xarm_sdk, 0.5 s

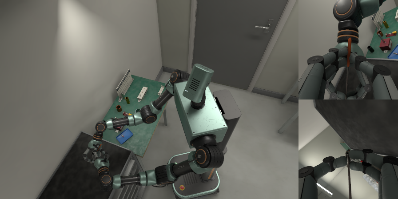R 730 16 313, 48 73 -48, -71 1 -71, 2, tips 0 -10 129, 12 9 131, -12 9 131. L 647 -23 394, 21 -96 -21, -70 1 -72, 0, tips 0 10 145, 12 -7 146, -12 -8 146. Base. Camera 293 512 1533, -1 -58 -81, -98 18 -12
right.set_servo_cartesian([729.9, 15.8, 313.2, -124.0, 31.4, -52.8])
right.set_gripper_position(15)
right.move_thumb(0.0, -10.2, 129.5)
right.move_index(11.5, 9.2, 131.4)
right.move_middle(-11.5, 9.2, 131.4)
left.set_servo_cartesian([647.1, -23.3, 393.5, -106.5, -41.7, -156.7])
left.set_gripper_position(0)
left.move_thumb(0.0, 9.6, 145.4)
left.move_index(11.5, -7.4, 146.0)
left.move_middle(-11.5, -7.5, 146.3)
base.move(0.0, 0.0, 0.0)

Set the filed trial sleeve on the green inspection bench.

right.set_servo_cartesian([729.8, 15.8, 313.3, -124.0, 31.4, -52.8])
right.set_gripper_position(0)
right.move_thumb(0.0, -2.5, 123.9)
right.move_index(11.5, 4.3, 128.2)
right.move_middle(-11.5, 4.2, 128.2)
left.set_servo_cartesian([641.1, -23.4, 389.0, -106.5, -41.7, -156.7])
left.set_gripper_position(3)
left.move_thumb(0.0, -5.0, 138.5)
left.move_index(11.5, 4.0, 140.8)
left.move_middle(-11.5, 4.8, 140.6)
base.move(0.0, -0.2, 0.0)
